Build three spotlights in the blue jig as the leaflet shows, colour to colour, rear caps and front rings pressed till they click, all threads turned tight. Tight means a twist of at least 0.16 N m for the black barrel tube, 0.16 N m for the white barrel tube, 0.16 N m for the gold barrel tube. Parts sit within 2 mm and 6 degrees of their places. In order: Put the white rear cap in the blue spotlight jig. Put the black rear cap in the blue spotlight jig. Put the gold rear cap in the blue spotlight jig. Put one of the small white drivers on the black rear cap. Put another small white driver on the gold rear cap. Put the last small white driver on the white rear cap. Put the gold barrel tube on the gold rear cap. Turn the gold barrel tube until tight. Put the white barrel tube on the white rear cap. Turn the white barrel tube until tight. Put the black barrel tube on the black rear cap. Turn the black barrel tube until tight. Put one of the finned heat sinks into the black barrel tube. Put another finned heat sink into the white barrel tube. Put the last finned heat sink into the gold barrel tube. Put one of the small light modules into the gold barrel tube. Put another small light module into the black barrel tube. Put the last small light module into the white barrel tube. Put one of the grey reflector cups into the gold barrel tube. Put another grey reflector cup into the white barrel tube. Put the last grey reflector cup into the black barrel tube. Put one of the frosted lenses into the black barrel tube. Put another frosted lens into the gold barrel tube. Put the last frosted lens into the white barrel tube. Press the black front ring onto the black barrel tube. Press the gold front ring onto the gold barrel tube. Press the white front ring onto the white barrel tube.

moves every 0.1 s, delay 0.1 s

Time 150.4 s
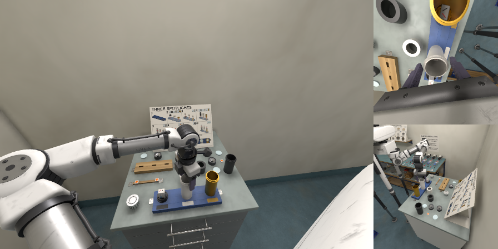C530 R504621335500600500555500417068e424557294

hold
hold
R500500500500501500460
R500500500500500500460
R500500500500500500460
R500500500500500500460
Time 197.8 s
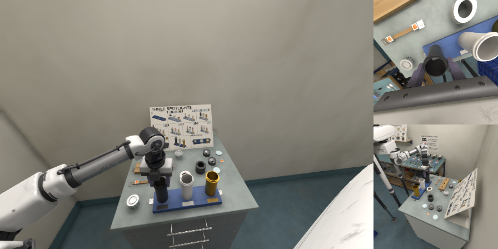C531 R478621331501600500599499487056e410572272

R500500501500539500500
R500500501500526500500e500505502
R501500501501520500500
R501500501501518500500
R501500501500518500500e500501501
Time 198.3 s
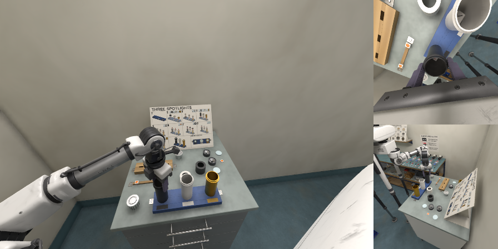C531 R477621331500600500574500433056e409577274

R501500501500520500500e500490498
R501500500501533500500e500488496
R501500500500547500500
R501500501500553500500e500500501
R501500500500554500500e500494499
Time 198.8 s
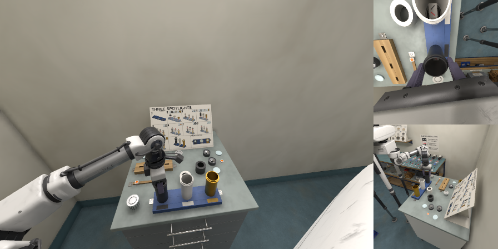C531 R477621331500600499520499402056e409576273

R501500500500554500500e499502500
R501500500500555500500e500506502
R501500500500555500500e500496499
R501500500500554500500e499496498
R501500499500554500500
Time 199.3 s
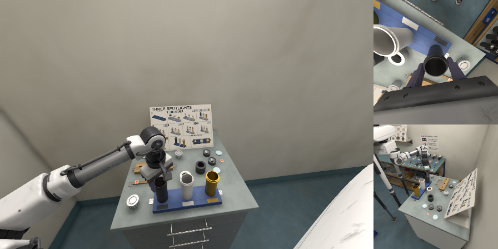C531 R477621331499600500426499432056e410575274

R501500499500555500500e500498499
R501500499500555499500e500494497
R500500499499554500500
R500500499499555500500e500514504
R500501499499551500500e499512502
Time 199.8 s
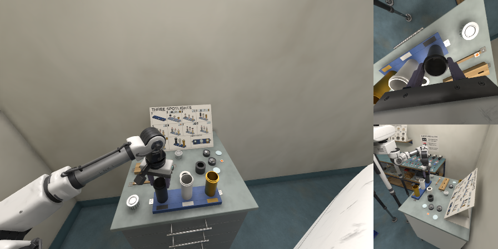C531 R477622331499600500404499528056e409577274

R500500499500531500500
R500500499500511500500
hold
hold
R500500499499500500512
hold
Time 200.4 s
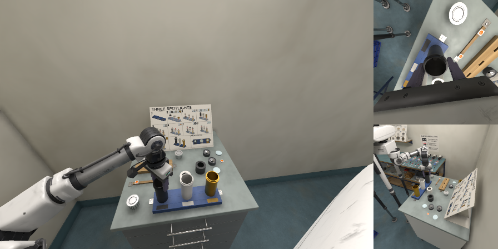C531 R478621331500600501422499562056e409580274

hold
hold
hold
hold
R500500501500477500500
